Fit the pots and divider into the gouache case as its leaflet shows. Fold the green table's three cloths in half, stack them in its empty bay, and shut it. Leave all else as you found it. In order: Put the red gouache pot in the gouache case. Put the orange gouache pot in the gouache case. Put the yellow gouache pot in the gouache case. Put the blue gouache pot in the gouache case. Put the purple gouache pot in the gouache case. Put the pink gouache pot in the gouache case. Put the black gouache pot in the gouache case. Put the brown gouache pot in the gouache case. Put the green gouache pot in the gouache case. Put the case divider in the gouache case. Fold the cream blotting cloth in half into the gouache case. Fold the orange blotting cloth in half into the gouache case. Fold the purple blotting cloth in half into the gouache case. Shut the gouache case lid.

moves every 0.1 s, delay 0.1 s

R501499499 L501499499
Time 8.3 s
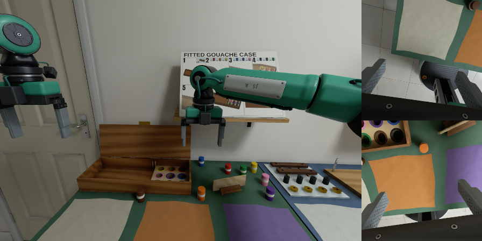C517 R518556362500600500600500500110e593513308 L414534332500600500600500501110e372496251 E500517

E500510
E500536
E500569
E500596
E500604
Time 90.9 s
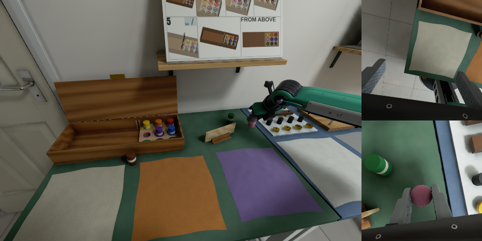C536 R585599391492587549599500516029e648547291 L394526314500600500598500522110e369488226 E488536

R478468491
R467479490
R459490490
R456496491
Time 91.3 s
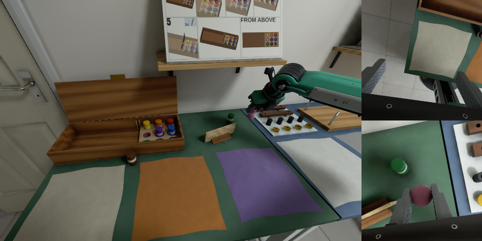C536 R577586388492587549599500516029e646542294 L394527314500600500598500522110e369488226 E488536

R455499491e480482523
R455500492
R455499492
R455499492
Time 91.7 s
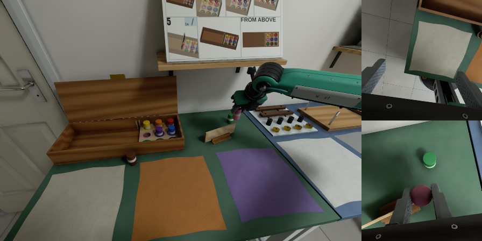C536 R561586385493587549599499516029e638535303 L394527314500600500598500522110e369488226 E488536

R455499492e472484525
R455499493e471484524
R455499493e468485524
R455499493e466487524
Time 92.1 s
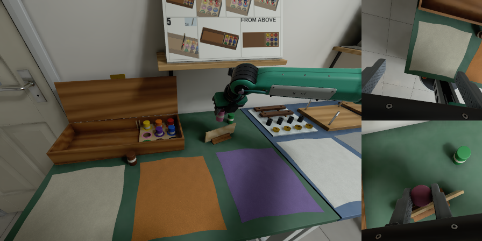C536 R543586382493587549599499516029e627529313 L394527314500600500598500522110e369488226 E488536

R455499492e465488523
R456499492e464489521
R456499492e463490520
R456499493e461491519
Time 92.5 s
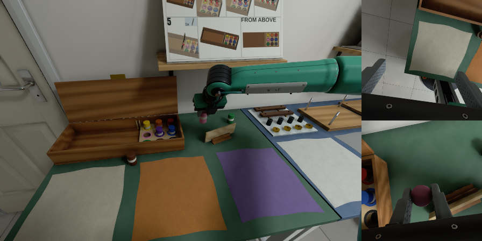C536 R522586379493587549599499516029e613523322 L394527314500600500598500522110e369488226 E488536

R456500493e460492518
R456500493e459494516
R456499492e459494514
R456499492
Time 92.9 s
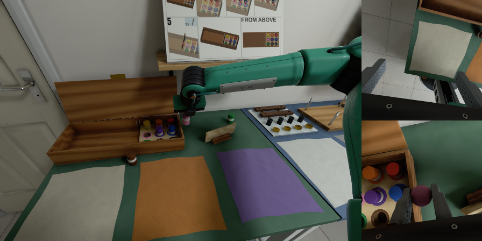C536 R505586377493587549599499516029e596520329 L394527314500600500598500522110e369488225 E488536

R456499492
R456500493
R456499493
R456500493
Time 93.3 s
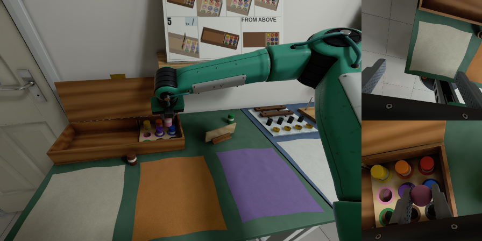C536 R484586374493587549599499516029e578518334 L394527314500600500598500522110e369488225 E488536

R458504493e457500504
R463515497
R471524501
R483527502
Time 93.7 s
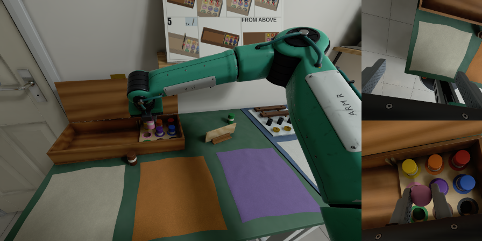C536 R467589372493587549599499516029e561519336 L394527314500600500598500522110e369488226 E488536

R494522501
R500512499
hold
hold
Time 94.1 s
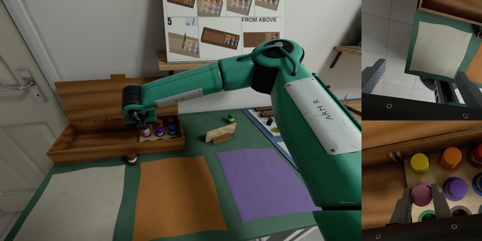C536 R462599372493587549599499516029e555524338 L394527313500600500598500522110e369488225 E488536

hold
hold
hold
R502499499
R503499499
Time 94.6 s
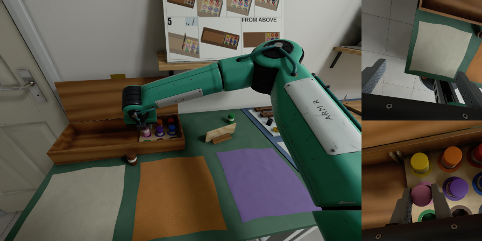C536 R462599372493587549599499516029e555524338 L394527313500600500598500522110e369488225 E488536

hold
hold
hold
R501501501500500501500
R501503503
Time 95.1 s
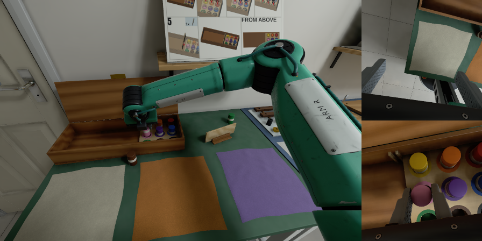C536 R463599372493587549599499516029e556524338 L394527313500600500598500522110e369488225 E488536

R502504503
R501504501
R501504499
R501505499
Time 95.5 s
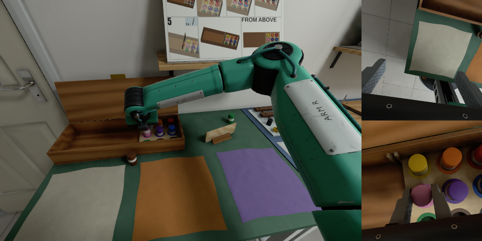C536 R463600373492587549599500516029e556525338 L394527313500600500598500522110e369488225 E488536

R501507500
R501507499
R501507499
R501506499
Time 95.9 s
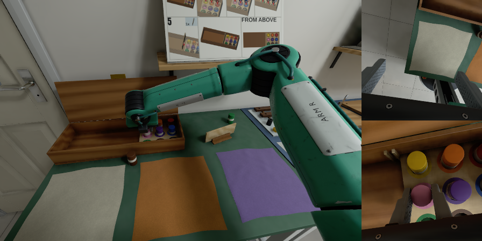C536 R463603373492587549599500516029e555527339 L394527314500600500598500522110e369488225 E488536

R501505499
R501503499
hold
hold
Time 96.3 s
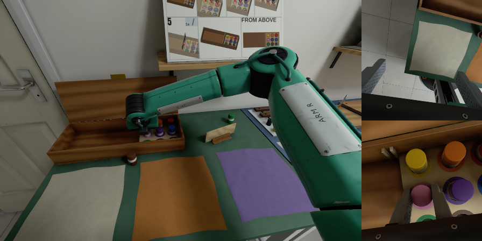C536 R463605373492586550599500516029e555528339 L394527314500600500598500522110e369488226 E488536

R501502500499500500510
R501501500499500500506
hold
hold
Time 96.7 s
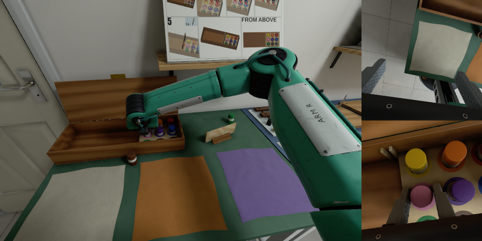C536 R463606373492587549599500516035e555528339 L394527314500600500598500522110e369488225 E488536

hold
hold
R501499499
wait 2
R502491494
R503481488
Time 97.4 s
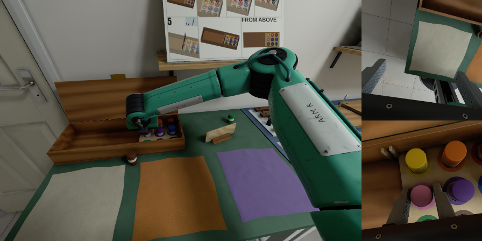C536 R463606373492587549599500516035e555528339 L394527313500600500598500522110e369488225 E488536

R507470482501500500500
R513465479
R524466481
R534472485
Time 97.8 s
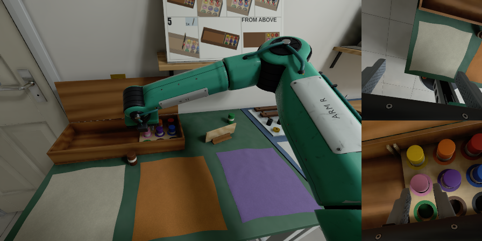C536 R465595367492586550599500516035e559521337 L394527313500600500598500522110e369488225 E488536

R542481493e541488491
R547490498e544493491
R549496502
R549498504
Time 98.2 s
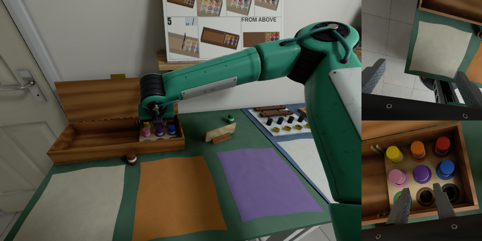C536 R478587363492586550599500516035e575515333 L394527314500600500598500522110e369488226 E488536

R549499504
R549498504
R549498504e545507484
R548498504e544507482
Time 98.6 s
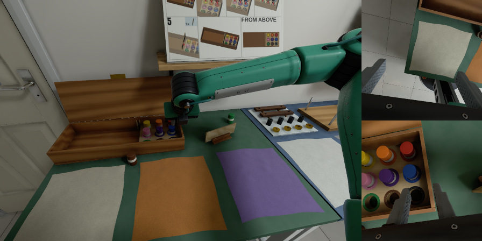C536 R498586365492586550599500516035e596518329 L394527314500600500598500522110e369488225 E488536

R548498503e543509480
R547498503e541512479
R539499503e533510481
R528499502e521509487
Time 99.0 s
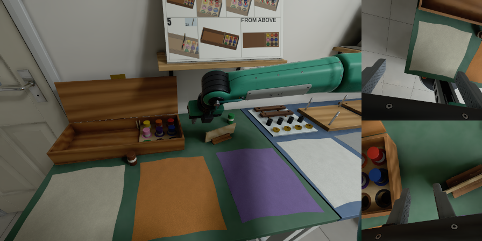C536 R521586367492586550599500516035e615522320 L394527314500600500598500522110e369488226 E488536

R514499501
hold
R500499499
hold
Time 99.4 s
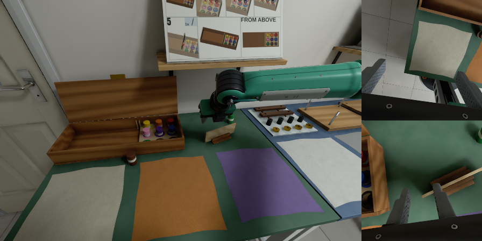C536 R528586368492586550599500516035e621524316 L394527314500600500598500522110e369488226 E488536

hold
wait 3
R499499499
hold
hold
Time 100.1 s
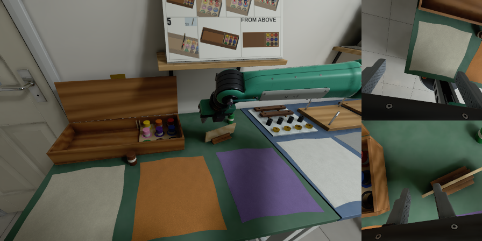C536 R528586368492586550599500516035e621524316 L394527314500600500598500522110e369488226 E488536

R501500499
L500499499
L498501498502499501500
L493503497505498502500e498501490
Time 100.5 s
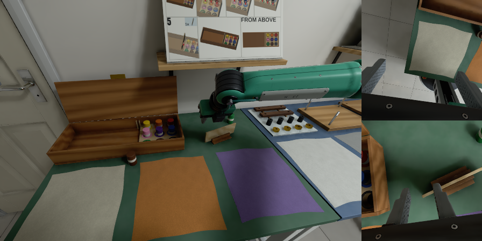C536 R528586368492586550599500516035e621524316 L393527314500600500598500522110e369488226 E488536

L489505495508498504500e498501482
L485507494511498505500e497503475
L483510493514498506500e495506469
L483512492516498506500e494508464
